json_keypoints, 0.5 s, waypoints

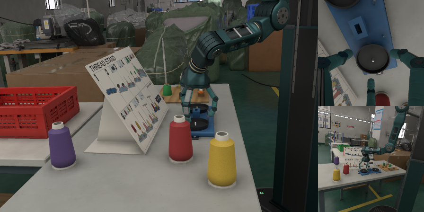R 389 -61 801, 3 -1 -100, -7 100 -2, 90, tips 0 -52 152, 46 27 153, -47 27 153. Base. Camera 941 764 1145, -43 -85 -30, -88 47 -6
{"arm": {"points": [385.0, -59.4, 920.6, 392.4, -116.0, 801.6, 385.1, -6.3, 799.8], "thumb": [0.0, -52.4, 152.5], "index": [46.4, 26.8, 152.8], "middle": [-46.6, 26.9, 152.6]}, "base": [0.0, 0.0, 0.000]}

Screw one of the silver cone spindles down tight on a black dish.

{"arm": {"points": [324.1, -136.2, 949.4, 352.8, -185.4, 838.6, 349.7, -119.6, 828.6], "thumb": [0.0, -29.7, 152.5], "index": [26.2, 15.5, 152.9], "middle": [-26.5, 15.6, 152.7]}}
